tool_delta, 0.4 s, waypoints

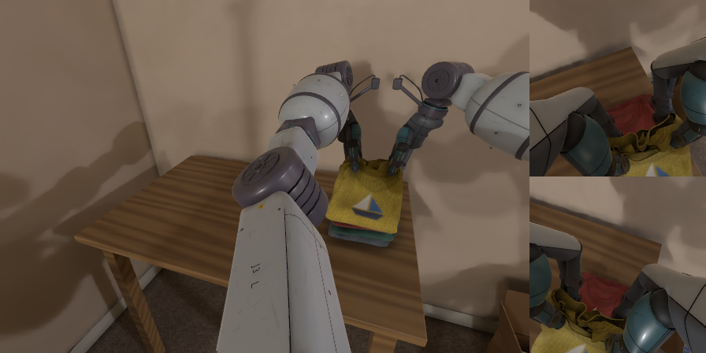R 329 364 667, -48 78 -41, 31 59 74, 7, tips 21 30 153, 30 58 153, 7 58 153. L 240 364 700, 3 77 -64, -31 -60 -74, 4, tips 21 -33 153, 30 -58 153, 6 -58 153. Base. Camera 551, -3 48 88, 100 5 0

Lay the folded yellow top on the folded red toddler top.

R497550514499500500494t500505499i500497499m500499500 L495451514502500500496t502482495i499508497m500503498 B500500500
